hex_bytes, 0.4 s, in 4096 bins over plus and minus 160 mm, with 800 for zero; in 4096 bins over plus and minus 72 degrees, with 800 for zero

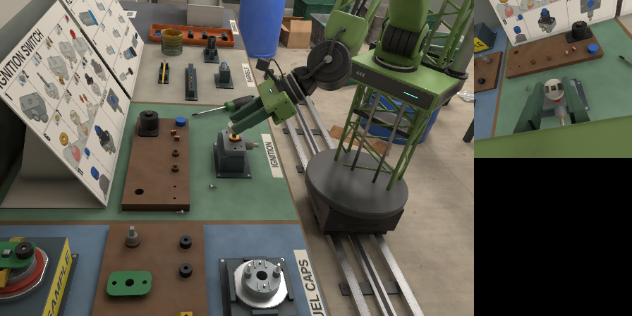R 39 461 743, -78 62 -10, -12 0 99, 33. Base. Camera 559, 6 59 80, 99 -11 0

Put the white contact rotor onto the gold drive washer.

7F8802811800800800FFF800800800
